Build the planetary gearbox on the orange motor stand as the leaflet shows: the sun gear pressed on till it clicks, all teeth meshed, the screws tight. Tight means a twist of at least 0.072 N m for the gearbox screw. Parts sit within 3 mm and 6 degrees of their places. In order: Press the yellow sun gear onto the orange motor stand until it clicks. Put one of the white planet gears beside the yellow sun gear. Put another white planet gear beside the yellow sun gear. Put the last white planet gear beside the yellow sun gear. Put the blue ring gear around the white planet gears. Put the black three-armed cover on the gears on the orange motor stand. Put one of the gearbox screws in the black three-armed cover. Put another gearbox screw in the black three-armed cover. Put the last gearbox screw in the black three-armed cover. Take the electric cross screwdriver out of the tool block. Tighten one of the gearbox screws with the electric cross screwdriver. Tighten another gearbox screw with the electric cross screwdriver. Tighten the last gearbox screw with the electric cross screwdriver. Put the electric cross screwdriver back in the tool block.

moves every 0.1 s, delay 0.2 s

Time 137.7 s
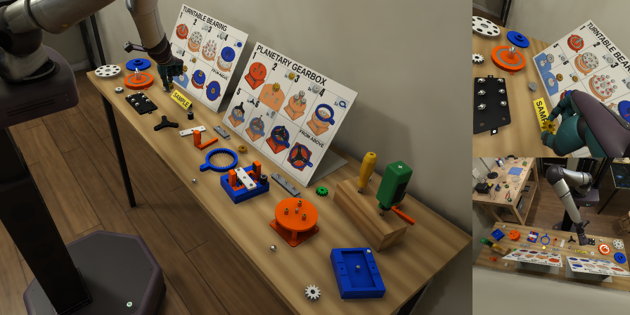C540 R442663545500600500517500599010t515530624i515563625m506545562r490543556l478542551e446549458

B500432499
B500431500
B501432500
B501434500
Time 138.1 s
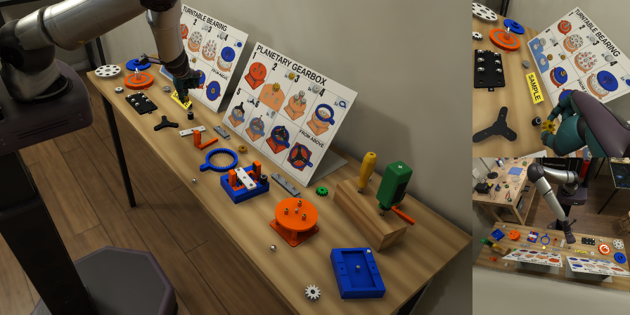C540 R458663522500600500517500599010t515530624i515563625m506545562r490543556l478542551e462549436

B500439499
Rt499507498i501493498 B500445500
R498499500 B500452500
B500461500
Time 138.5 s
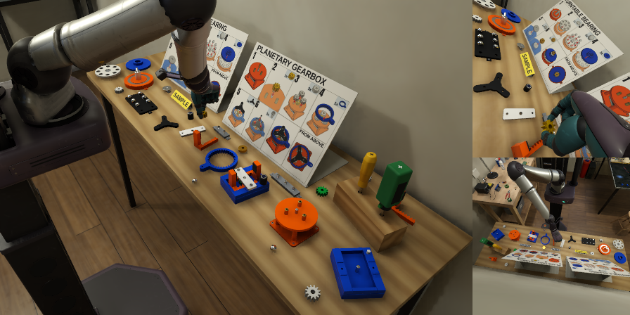C540 R475663500500600500517500598010t515530624i515563625m506545562r490543556l478542551e478549413

B500471500
B501482500
B501492500
Rt501507499
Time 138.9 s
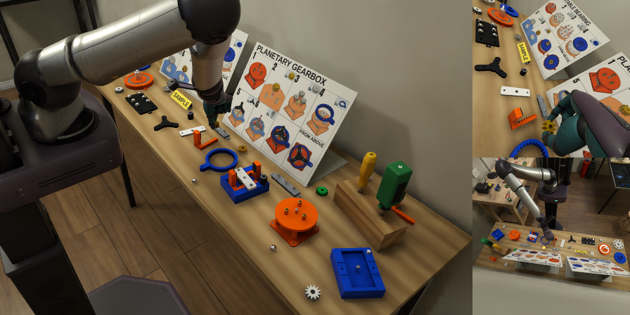C540 R483663487500600500517500598009t514530623i515563625m506545562r490543556l478542551e488549399

hold
hold
hold
R503496494500502500500
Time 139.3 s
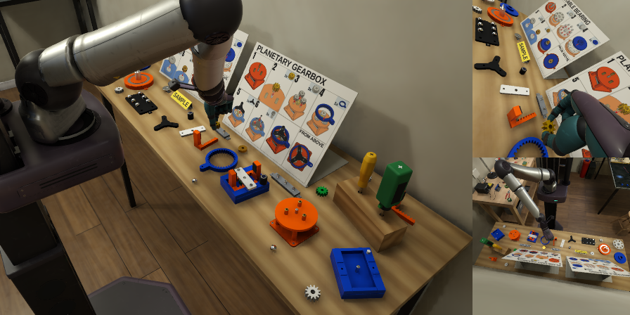C540 R484663487500600500517500599010t514530624i515563625m506545562r490543556l478542551e489549398

R507493489500504500500
R513489480500509500500
R518486473500515500500
R521486468500520500500
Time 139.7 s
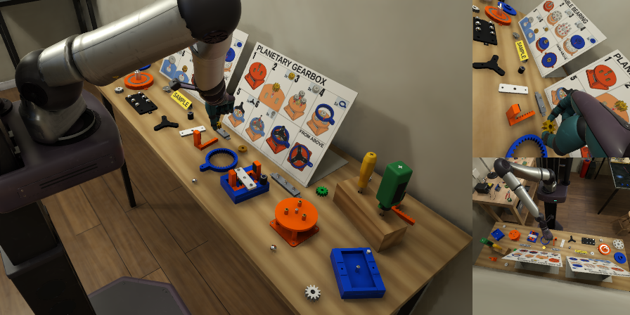C540 R485662485500600500520500598010t514530624i515563625m506545562r490543556l478542551e489548396

R523486466500523500500e488501457
R524488465500525500500e488504458
R524489464500525500500t502507498e487504460
R524490464500526500500
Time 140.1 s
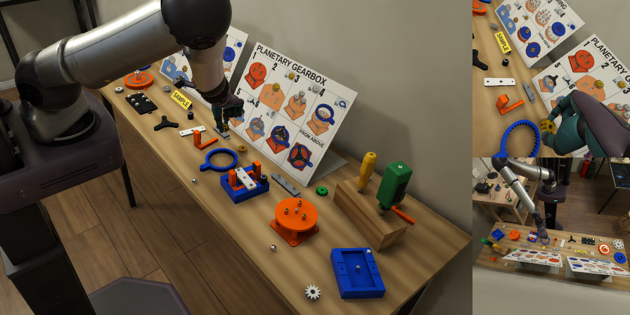C540 R492658476500600500540500592010t514530624i515563625m506545562r490543556l478542551e485546386

R524491464500526500500
R525492464500526499500
R525494464500525499500e487502475
R525494464500525499500e488503477
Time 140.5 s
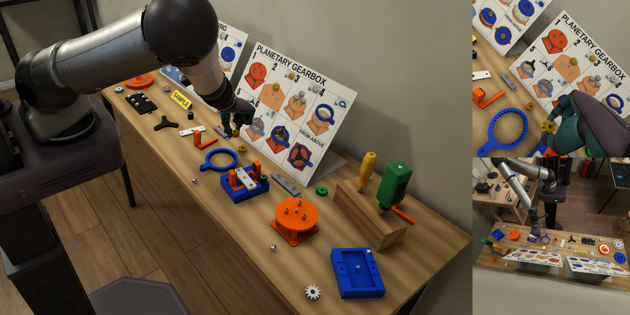C540 R500655464500600500564500577009t515530624i515563625m506545562r490543556l478542551e481547374

R524495464500526500500e488501479
R524496463499526500500e489502482
R525497464499526500500
R525498464499526500500
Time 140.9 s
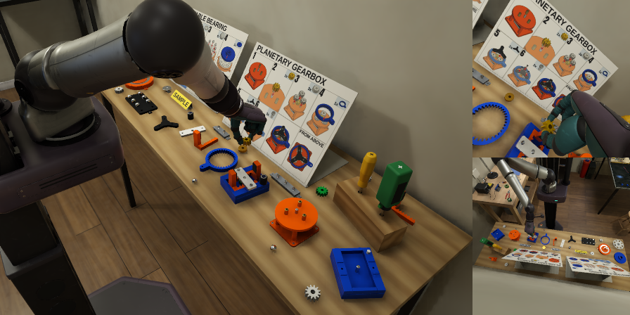C540 R508653453500600501582500557009t515530624i515563625m506545562r490543556l478542551e477547366

R525499464500526500500e493502489
R525500463500526500500e494503489
R525501463500525500500e495503490
R525502464499525500500e498505493
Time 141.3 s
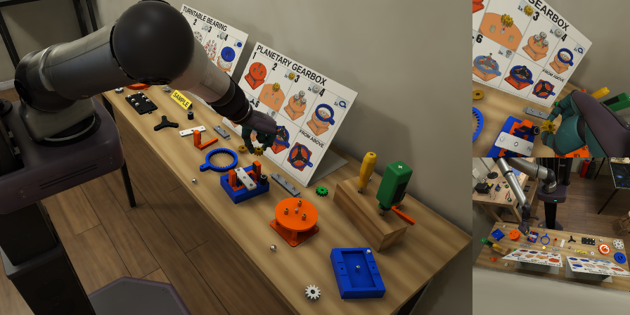C540 R516653442500600500595500531009t515530624i515563625m506545562r490543556l478542551e474548362

R524503464499526500500
R524504464499526499500
R524505464500526499500
R524507464500526499500e503510497
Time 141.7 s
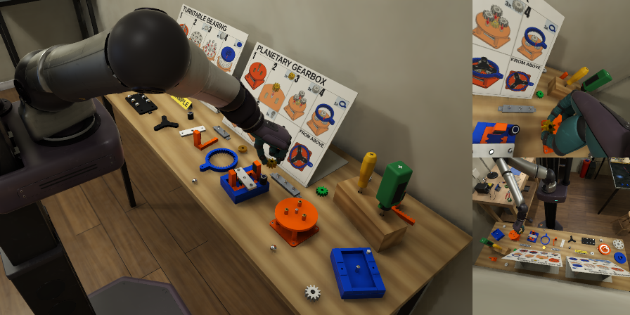C540 R524654430499600500600501504009t515530624i515563625m506545562r490543556l478542551e473549359

R524509465500526500500e505512498
R523512466499526500500e507514498
R523514467499525500500e509516501
R521519470499523500500
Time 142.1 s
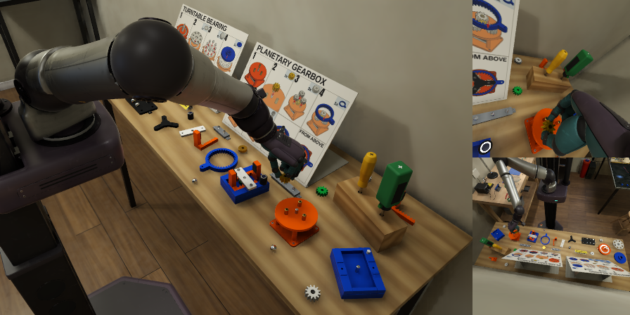C540 R532656419500600500597500476009t515530624i515563625m506545562r490543556l478542551e473552358

R518522474500519500500
R512524481500514500500
R507521488500509499500
R502514495
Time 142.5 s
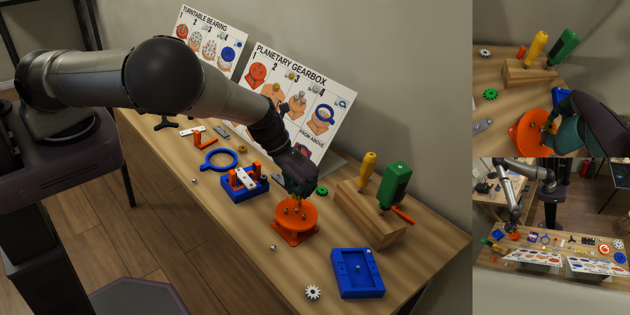C540 R539662409499600500588501453009t515530624i515563625m506545562r490543556l478542551e476557359

R500507498
hold
hold
hold
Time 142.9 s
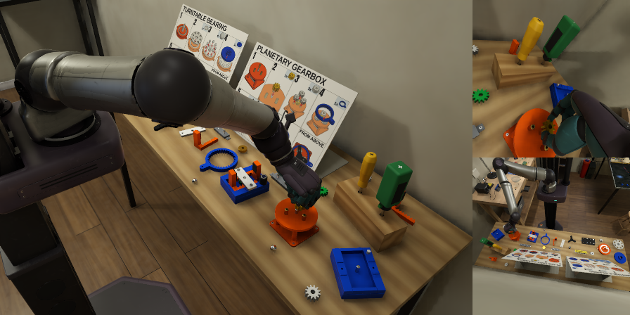C540 R540667407500600500585500448009t515530624i515563625m506545562r490543556l478542551e478561359

hold
hold
R498499501
hold
Rt499507498
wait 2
R496500502500501500500
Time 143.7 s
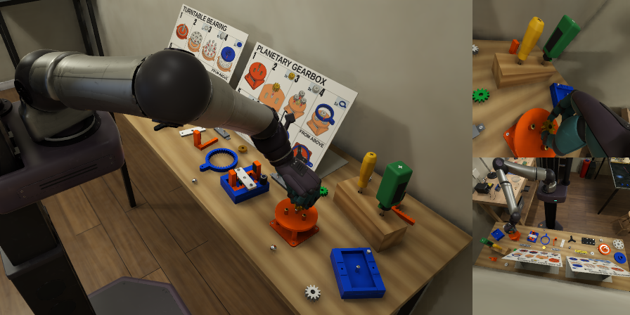C540 R540667408500600500585500448009t515530624i515563625m506545562r490543556l478542551e479562359

R494501503
R494503503
R496505501
R498507500e502508499
